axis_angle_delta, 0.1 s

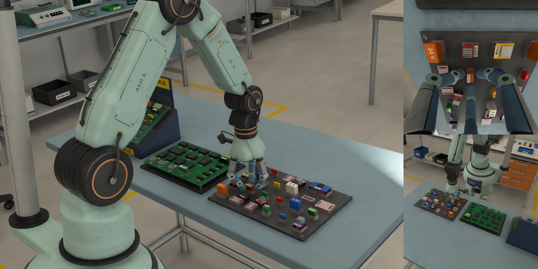R 422 -20 28, 1 -1 -100, 87 -50 1, 25, tips 0 -21 146, 18 10 146, -18 10 146. Base. Camera -464 -789 740, 62 66 -43, 69 -71 -9

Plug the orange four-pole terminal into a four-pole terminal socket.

position: 0.0 0.0 0.0; gripper: 1.8; thumb: 0.0 0.5 0.0; index: -0.4 -0.2 0.0; middle: 0.4 -0.3 0.0
base: 0.0 0.0 0.0
